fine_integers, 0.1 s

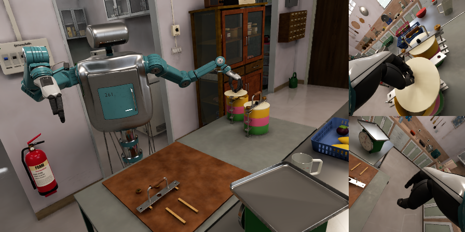R 638 -141 464, 0 0 -100, 94 34 0, 24, tips 15 20 124, 15 74 126, 6 44 74. L -9 775 233, 4 1 -100, -66 -75 -4, 8, tips 16 -34 124, 24 -56 125, 6 -58 125. Base. Camera 1409 136 714, -92 13 -38, 18 98 -11
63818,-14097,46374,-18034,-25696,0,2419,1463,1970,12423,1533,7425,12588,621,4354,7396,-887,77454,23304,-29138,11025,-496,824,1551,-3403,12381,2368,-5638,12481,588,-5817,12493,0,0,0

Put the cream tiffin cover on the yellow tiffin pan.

63835,-14120,46367,-18038,-25695,8,2417,1473,1964,12425,1529,7408,12584,619,4363,7417,-3901,79835,23104,-29092,11002,-386,0,1766,-5802,11384,2130,-4516,12021,538,-4559,11830,1,3,0
